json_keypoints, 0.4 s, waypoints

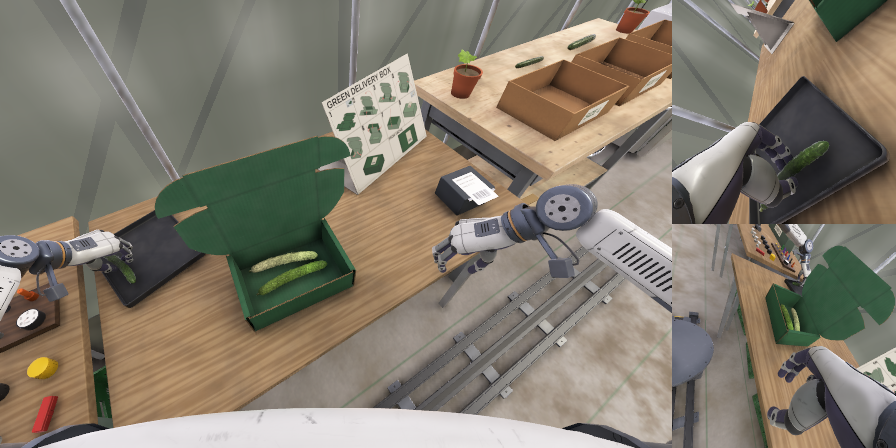R 422 -258 953, -2 -1 -100, 19 98 -1, 44, tips 15 17 124, 24 76 125, 7 77 125, -10 40 66, -22 39 60. L 502 560 833, 18 12 -98, -75 66 -5, 15, tips 15 -25 124, 23 -56 125, 6 -55 125, -9 -41 58, -21 -40 53. Base. Head 0 53. Camera 125 0 1491, 61 0 -79, 0 -100 0
{"right": {"points": [424.5, -257.0, 1073.0, 416.3, -289.1, 953.3, 428.5, -226.5, 952.7], "thumb": [14.9, 17.4, 124.3], "index": [23.6, 76.0, 125.3], "middle": [6.7, 76.5, 125.1], "ring": [-10.3, 40.4, 66.2], "little": [-21.7, 39.2, 59.8]}, "left": {"points": [480.9, 545.3, 950.6, 488.8, 571.4, 832.4, 515.2, 548.0, 834.3], "thumb": [14.7, -25.5, 124.1], "index": [23.1, -56.4, 125.2], "middle": [6.0, -55.1, 125.2], "ring": [-9.5, -40.9, 57.7], "little": [-21.3, -40.4, 52.6]}, "base": [0.0, 0.0, 0.000], "head": [-0.001, 0.918]}

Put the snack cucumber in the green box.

{"right": {"points": [424.1, -257.3, 1073.1, 416.0, -289.3, 953.5, 428.1, -226.9, 952.8], "thumb": [14.9, 17.7, 123.9], "index": [23.5, 76.7, 125.2], "ring": [-10.3, 40.6, 66.5], "little": [-21.2, 39.3, 59.1]}, "left": {"points": [471.8, 540.4, 1008.7, 485.4, 561.5, 890.9, 500.5, 548.1, 892.0], "thumb": [15.7, -34.5, 122.1], "index": [23.1, -52.9, 123.7], "middle": [5.9, -49.1, 123.2], "ring": [-10.0, -41.7, 56.5], "little": [-21.1, -40.8, 51.8]}, "base": [0.0, 0.1, 0.000]}
